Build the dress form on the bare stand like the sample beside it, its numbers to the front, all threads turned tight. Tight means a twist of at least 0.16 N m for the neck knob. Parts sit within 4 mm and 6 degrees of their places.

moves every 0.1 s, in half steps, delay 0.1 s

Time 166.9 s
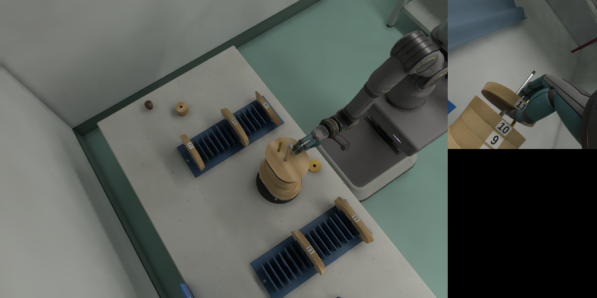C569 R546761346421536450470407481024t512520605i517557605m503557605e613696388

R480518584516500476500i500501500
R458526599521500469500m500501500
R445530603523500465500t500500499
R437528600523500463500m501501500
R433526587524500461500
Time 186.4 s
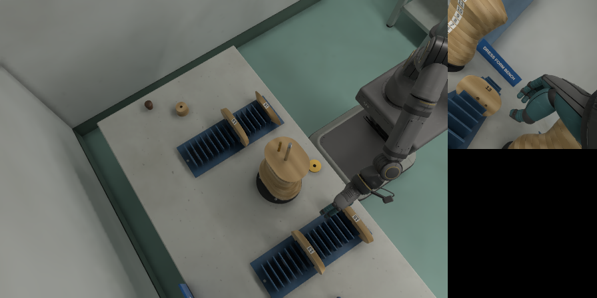C569 R567775299467592480422461451025t513521604i517558605m503558605e626693380

R459534403521500463500
R447544418521500467500
R439550433518500470500
R446558456513500478500
R463562479508500487500
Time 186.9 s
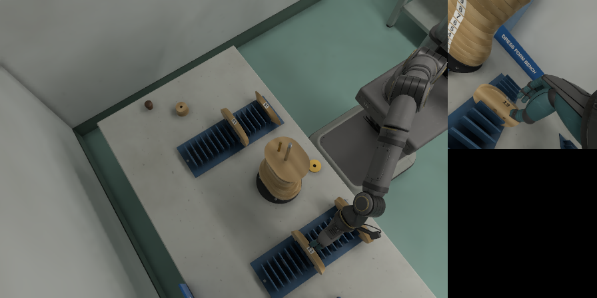C569 R559783278493600497416493446025t513521604i517558605m503558605e611715366

R481560493503500494500
R492554499
R496540501
hold
hold
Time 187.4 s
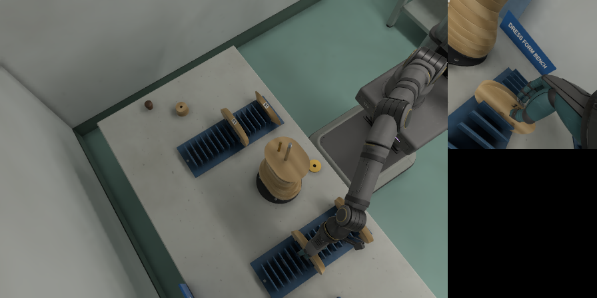C569 R554796275500600500416500446025t513521604i517558605m503558605e607731361

R500500502
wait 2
Ri500499500
R498498502t500505500i500495500m500496500
R497500504
R497500504t500505500i500495500m500496500
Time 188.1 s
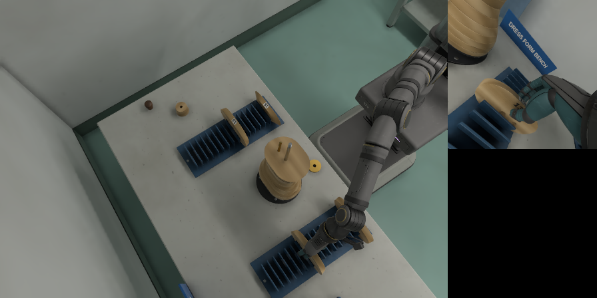C569 R554797275500600500416500446021t513522604i517556605m503557605e607731361

Rt500504500i500494500m500495500
R498498502t500504500i500498500
Rt500499500i500500499m500495500
Rt500507498i500495498m500499499
Rt501513496i500490497m501498498
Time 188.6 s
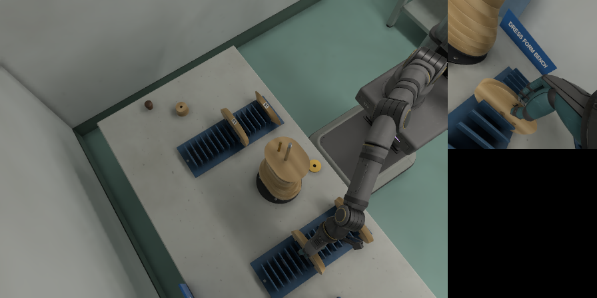C569 R554797275500600500416500446016t513524605i517553605m503552606e607731361

R500496502t502520493i500488496m501496497
R500488502t502518494
R500462502i499488496
R498430502
R498398500
